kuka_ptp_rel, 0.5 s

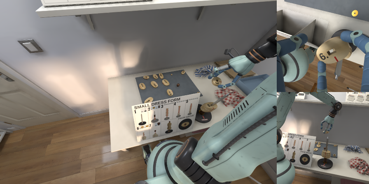R joints 58 15 95 23 81 44, 292 -315 333, 13 34 -93, -30 -88 -37, 67, tips 0 -38 146, 39 20 146, -38 19 147. Torso joints 285. Base. Camera 42 194 725, 55 -13 -82, -22 -97 0

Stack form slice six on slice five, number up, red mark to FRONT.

PTP_REL {A1 12.56, A2 -10.56, A3 14.21, A4 7.14, A5 -11.38, A6 26.20}
GRIP(52.0)
